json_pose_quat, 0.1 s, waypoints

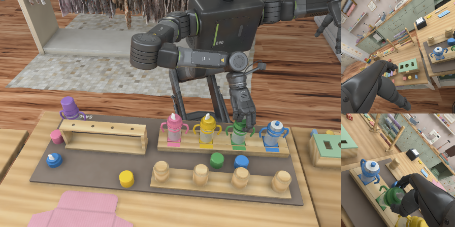R 474 -113 143, 0 0 -100, 100 -1 0, 46, tips 14 17 124, 24 78 125, 5 78 125, -10 43 56, -22 42 51. L 374 245 351, 0 0 -100, -100 0 0, 96, tips 15 12 123, 21 -106 124, 4 -106 125, -13 -107 122, -28 -104 102. Base. Camera 1028 -556 855, -67 20 -71, 30 95 -1
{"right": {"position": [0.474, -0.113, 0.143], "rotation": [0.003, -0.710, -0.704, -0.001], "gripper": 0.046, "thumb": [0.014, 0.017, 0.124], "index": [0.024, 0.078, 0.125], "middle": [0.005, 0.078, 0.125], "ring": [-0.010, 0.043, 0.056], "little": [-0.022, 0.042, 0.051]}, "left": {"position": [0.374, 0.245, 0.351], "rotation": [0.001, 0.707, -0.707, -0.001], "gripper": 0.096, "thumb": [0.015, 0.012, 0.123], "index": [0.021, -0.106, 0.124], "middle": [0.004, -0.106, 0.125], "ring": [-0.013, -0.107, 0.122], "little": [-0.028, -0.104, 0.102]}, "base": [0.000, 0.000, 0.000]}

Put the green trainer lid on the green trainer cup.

{"right": {"position": [0.475, -0.113, 0.144], "rotation": [0.001, -0.860, -0.511, 0.003], "gripper": 0.031, "thumb": [0.017, 0.047, 0.116], "index": [0.022, 0.062, 0.122], "middle": [0.006, 0.062, 0.121], "ring": [-0.011, 0.042, 0.056], "little": [-0.021, 0.041, 0.051]}, "left": {"position": [0.375, 0.245, 0.350], "rotation": [0.000, 0.708, -0.707, -0.001]}}
